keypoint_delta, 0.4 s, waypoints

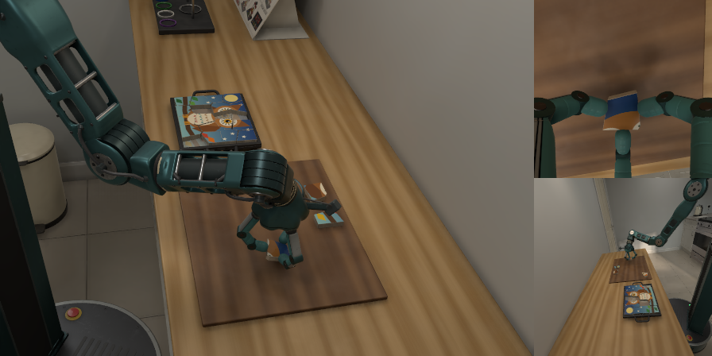R 70 766 732, 0 100 0, -52 0 -85, 35, tips 0 -28 137, 23 14 137, -19 11 134. Base. Camera 809, 4 63 78, 100 -7 0

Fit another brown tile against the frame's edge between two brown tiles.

R480490600492500488508500512t500507496i491494495m502499500 B500500500
